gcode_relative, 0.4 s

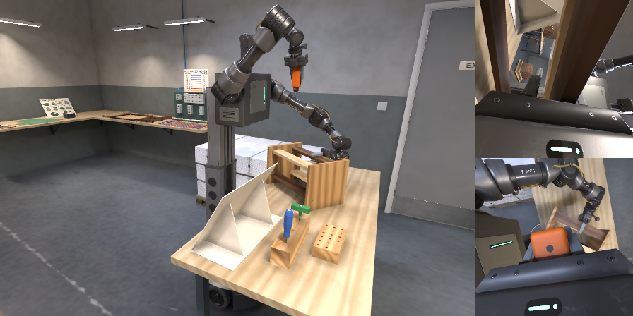R 323 71 630, 1 44 -90, 100 -3 0, 42. L 451 29 201, -59 -80 4, 2 3 100, 44. Base. Camera 745 -1358 636, -46 84 -30, 88 48 1

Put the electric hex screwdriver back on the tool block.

T1 G91 G1 X0.0 Y0.0 Z0.0 A0.0 B0.0 C0.0 S31.8
T2 G91 G1 X12.8 Y18.3 Z6.7 A1.1 B-0.9 C0.0 S43.8
